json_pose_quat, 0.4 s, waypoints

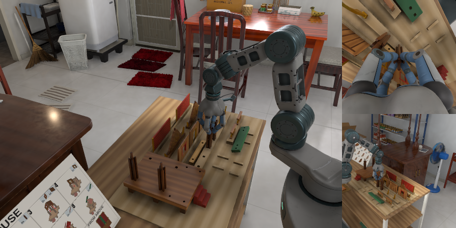R 494 -191 135, 0 0 -100, 7 100 0, 14, tips 0 -16 156, 16 0 157, 0 17 157, -16 0 158. Base. Camera 290 747 870, 31 -76 -57, -93 -37 -2
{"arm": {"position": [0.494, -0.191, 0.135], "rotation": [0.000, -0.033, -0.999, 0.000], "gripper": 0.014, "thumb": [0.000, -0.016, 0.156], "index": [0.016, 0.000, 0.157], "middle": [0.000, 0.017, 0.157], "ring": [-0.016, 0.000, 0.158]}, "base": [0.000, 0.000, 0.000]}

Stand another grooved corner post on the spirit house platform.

{"arm": {"position": [0.508, -0.175, 0.185], "rotation": [-0.001, -0.031, -1.000, 0.000], "gripper": 0.000, "thumb": [0.000, -0.005, 0.150], "index": [-0.006, 0.000, 0.144], "middle": [0.000, -0.004, 0.145], "ring": [0.006, 0.000, 0.144]}}
